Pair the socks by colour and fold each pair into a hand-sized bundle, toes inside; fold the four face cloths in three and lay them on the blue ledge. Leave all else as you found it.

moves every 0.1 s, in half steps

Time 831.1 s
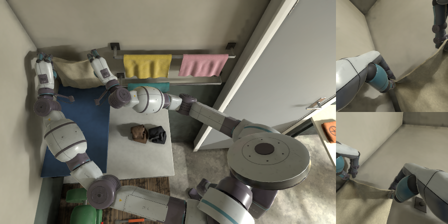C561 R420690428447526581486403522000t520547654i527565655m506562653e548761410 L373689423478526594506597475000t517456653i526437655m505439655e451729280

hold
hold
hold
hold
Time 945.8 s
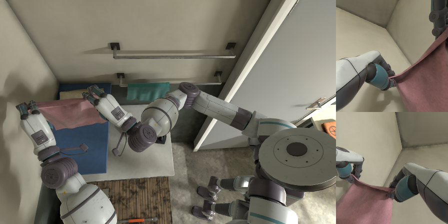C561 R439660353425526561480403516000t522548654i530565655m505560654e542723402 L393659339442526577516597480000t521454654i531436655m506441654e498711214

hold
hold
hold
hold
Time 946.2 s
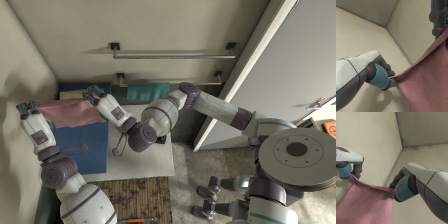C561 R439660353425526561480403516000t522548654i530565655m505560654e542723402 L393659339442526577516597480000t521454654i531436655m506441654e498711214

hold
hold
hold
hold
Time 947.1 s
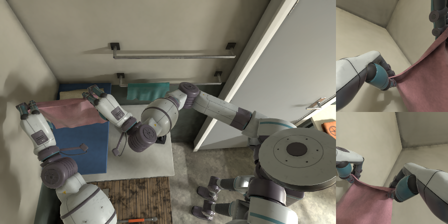C561 R439660353425526561480403516000t522548654i530565655m505560654e542723402 L393659339442526577516597480000t521454654i531436655m506441654e498711214

R493512505500502500500 L491512510
R487520508500506500500 L487520516500504500500
R483526509500506500500 L481528519500506500500
R480532512500506500500 L477532522500508500500
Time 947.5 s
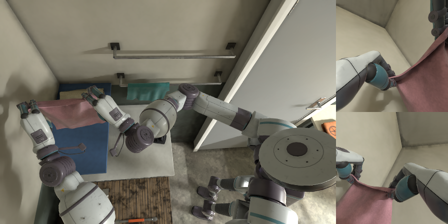C561 R437664355427526564481403517000t522548654i530565655m505560654e542725401 L391663342445526579515597479000t521454654i531436655m506441654e497712217

R478538514500508500500 L474538527500510500500
R478540514500510500500e497512492 L475538531500510500500
R476538516500510500500e497510492 L475538531500508500500
R478538516500508500500e497512492 L474538529500508500500
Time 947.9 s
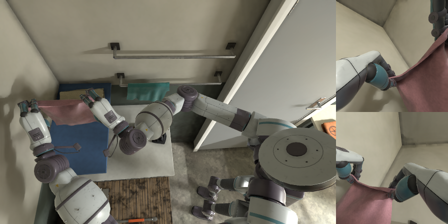C561 R432672358432526568482403518000t522548654i530565655m505560654e541728399 L385671348450526583513597478000t521454654i531436655m506441654e495713225

R476540514500508500500 L474540529500510500500
R478538514500508500500 L474538529500510500500
R476540514500508500500 L475538531500508500500
R480536513500508500500 L476534526500508500500
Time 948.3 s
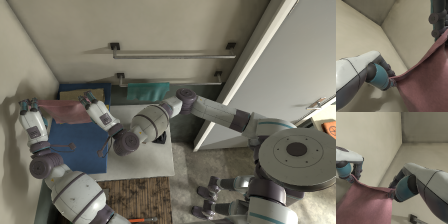C561 R427680361436526572483403519000t522548654i530565655m505561654e540732397 L380679355456526586511597477000t521454654i531436655m506441654e493713237

R484528511500508500500 L482530523500506500500
R487520508 L487520516500504500500
R492516503500502500500 L492516512
R496508503e500496500 L495506505498502500500
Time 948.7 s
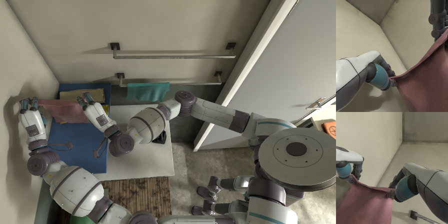C561 R424685363438526575484403520000t522548654i530565655m505561654e540734395 L377684359460525588511597477000t521454654i531436655m506441654e493714246

hold
L500498500500500500500
R502504500500500498500
R500502500
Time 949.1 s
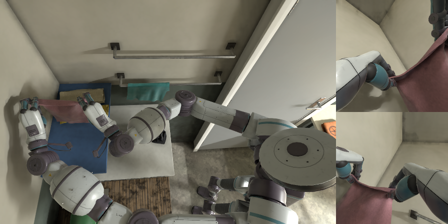C561 R425686363439526575484403520000t522548654i530565655m505561654e540734395 L377684359460526588510597476000t521454654i531436655m506441654e493714248

hold
hold
hold
L502498500
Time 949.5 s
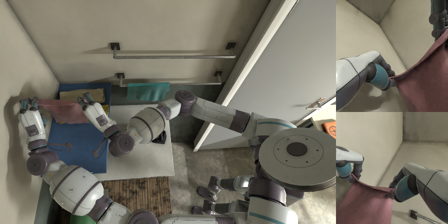C561 R424686363439526575483403520000t522548654i530565655m505561654e540733395 L377684359460526588510597476000t521454654i531436655m506441654e493714248

hold
hold
hold
hold
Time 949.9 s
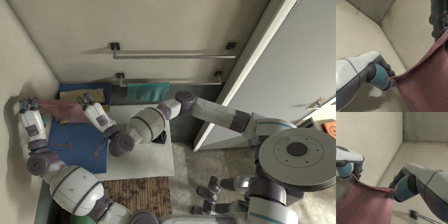C561 R424686363439526575483403520000t522548654i530565655m505561654e540733395 L377684359460526588510597476000t521454654i531436655m506441654e493714247

hold
hold
hold
hold
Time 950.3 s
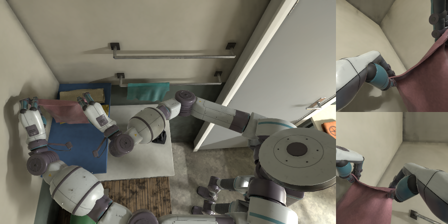C561 R424686363439526575484403520000t522548654i530565655m505561654e540733395 L377684359460526588510597476000t521454654i531436655m506441654e493714247

hold
hold
hold
hold
hold
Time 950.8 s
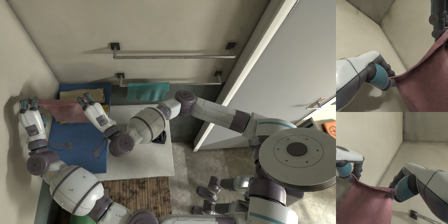C561 R424686363439526575484403520000t522548654i530565655m505561654e540733395 L377684359460526588510597476000t521454654i531436655m506441654e493714247

hold
hold
hold
R501502494 L501502496
R500506490 L500506490
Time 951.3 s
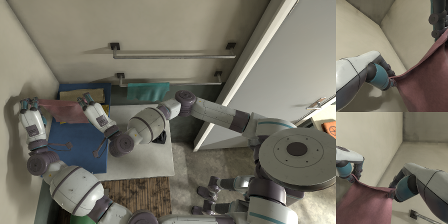C561 R425686363439526575484403520000t522548654i530565655m505561654e540733395 L377684358460526588510597476000t521454654i531436655m506441654e493714247

R501512484 L501512484
R501516482 L501514480
R501520482 L501520480
R501522484 L501522482
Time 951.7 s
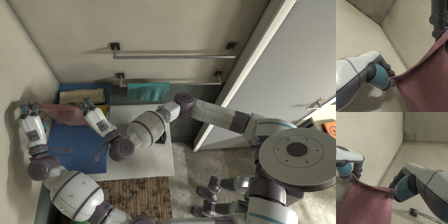C561 R425689359439526575483403520000t522548654i530565655m505561654e539735393 L377688354460526588510597476000t521454654i531436655m506441654e493716242

R500528488 L502530489
R501530492498502498500 L501530494498502498500
R501530494 L499530494495502497500
R500524490495500497500e499506494 L500522490496500499500
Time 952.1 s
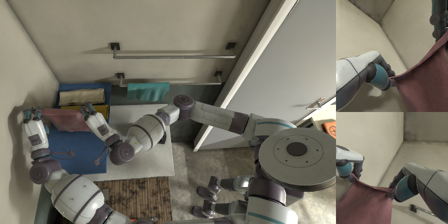C561 R425696357439527575483404521000t522548654i530565655m505561654e539739391 L377694353461528588511596474000t521454654i531436655m506441654e493719240

R501520482495500497500 L503520481496500499500
R504516473495500497500 L504518473495500497500
R503516469495500497500 L503516467495500497500
R503516469495500497500 L503516469493500497500
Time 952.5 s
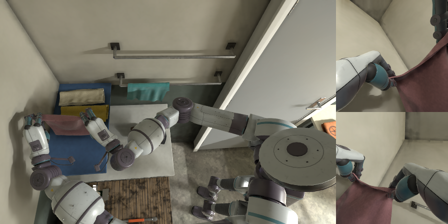C561 R425699352440531574481405525000t522548654i530565655m505561654e538740388 L378698347461531587513595472000t521454654i531436655m506441654e493719234

R501518471495500495500 L501518471
R502520475 L502518475496500499500
R502520477495500497500 L502522477493500497500
R502520475495500497500 L502518475493502497500
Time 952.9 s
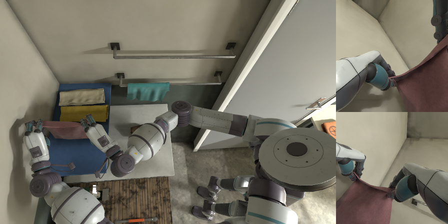C561 R426704346441535572478406528000t522548654i530565655m505561654e537743384 L378702342461536585515593468000t521454654i531436655m506441654e494719228

R502518473495500497500e495502483 L504518475495502497500
R502522475495500497500 L502520475495500497500
R502520477495500497500 L502522475494500499500
R502520477495500495500 L502520477494500499500
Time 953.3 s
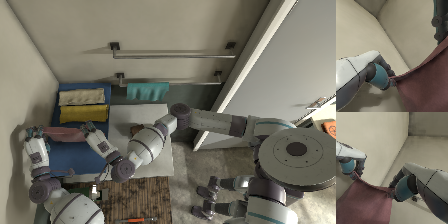C561 R426708342441538571476408530000t522548654i530565655m505561654e536744380 L379706337462538584516592465000t521454654i531436655m506441654e495719223

R502522477 L502522477493500497500
R502522477497500496500e496492487 L502522477
R500524478495500497500e493476493 L502522477495500497500
R500520478495500497500e493470495 L503522479495500497500
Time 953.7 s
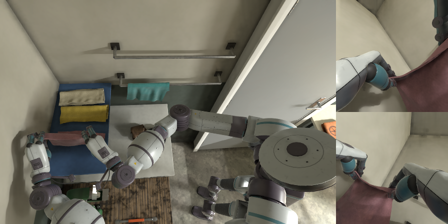C561 R427713336443542570474409533000t522548654i530565655m505561654e535743377 L379711332463543582518590461000t521454654i531436655m506441654e496719218

R501522480495500495500e495480493 L501522482496500499500
R501514484e495482493 L501516484496500499500
R502512488497500496500e495484497 L500512488
R503510491e498486498 L501510492498500498500
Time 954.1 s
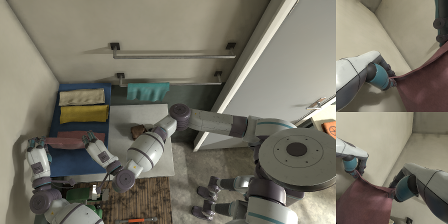C561 R427717333444544570472410534000t522548654i530565655m505561654e534739376 L380715328463545581519589459000t521454654i531436655m506441654e497719215

R501504496498500498500e498490498
hold
hold
hold
